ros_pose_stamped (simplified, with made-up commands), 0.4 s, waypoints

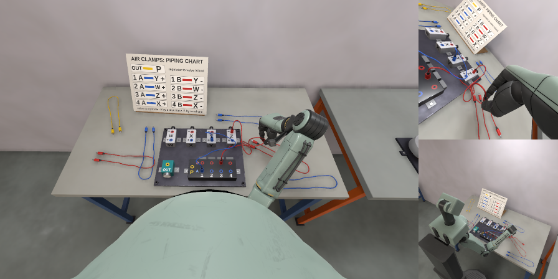R 538 -230 167, 0 -4 -100, 95 32 -1, 0, tips 19 44 148, 22 71 151, 8 54 76, -13 52 67. Base. Head 0 56. Camera 101 0 810, 56 0 -83, 0 -100 0
pose: {position: {x: 0.5375, y: -0.2304, z: 0.1670}, orientation: {x: 0.581, y: 0.814, z: -0.016, w: 0.010}}
gripper: {position: 0.0000}
thumb: {thumb_x: 0.0194, thumb_y: 0.0442, thumb_z: 0.1484}
index: {index_x: 0.0221, index_y: 0.0706, index_z: 0.1510}
middle: {middle_x: 0.0082, middle_y: 0.0541, middle_z: 0.0758}
ring: {ring_x: -0.0135, ring_y: 0.0521, ring_z: 0.0674}
base: {forward: 0.0000, left: 0.0000, turn_left: 0.000}
head: {pan: 0.001, tilt: 0.977}

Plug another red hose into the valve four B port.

pose: {position: {x: 0.5144, y: -0.1929, z: 0.1601}, orientation: {x: 0.649, y: 0.754, z: 0.057, w: -0.085}}
gripper: {position: 0.0002}
thumb: {thumb_x: 0.0214, thumb_y: 0.0582, thumb_z: 0.1444}
index: {index_x: 0.0237, index_y: 0.0556, index_z: 0.1460}
middle: {middle_x: 0.0082, middle_y: 0.0534, middle_z: 0.0765}
ring: {ring_x: -0.0134, ring_y: 0.0522, ring_z: 0.0674}
base: {forward: -0.0001, left: 0.0000, turn_left: 0.000}
